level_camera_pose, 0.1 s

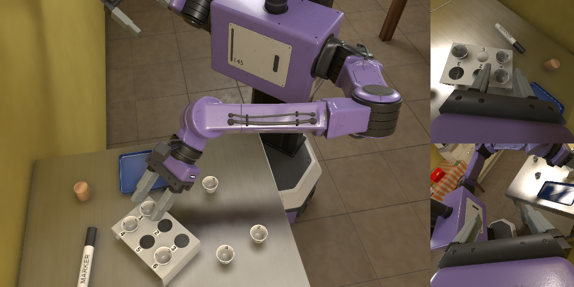R -152 502 784, 74 53 -42, -60 23 -76, 94. L -138 674 384, -55 65 -53, -69 0 72, 49. Camera 737, 0 78 63, 100 0 0
R462626446574553458440523424094 L466669346445565447431500572049

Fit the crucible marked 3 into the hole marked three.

L466665346
